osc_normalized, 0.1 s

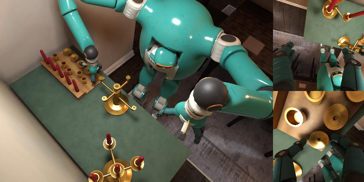R 307 -323 35, -3 -2 -100, -89 -45 3, 66, tips 0 -42 145, 12 41 146, -12 41 147. L 489 208 442, 0 0 -100, 0 -100 0, 126, tips 0 75 145, 12 -74 147, -12 -74 147. Base. Camera 746 138 1014, -44 -17 -88, -52 85 10

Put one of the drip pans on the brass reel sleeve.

[0.000, 0.000, 0.000, 0.000, 0.000, 0.000, -0.05, 0.000, 0.000, 0.000, 0.000, 0.000, 0.000, 0.000, 0.000, 0.000, 0.000, 0.000, 0.000, 0.000, 0.000, 0.000, -1.00, 0.000, 0.000, 0.000, 0.000, 0.000, 0.000, 0.000, 0.000, 0.000, 0.000, 0.000, 0.000]
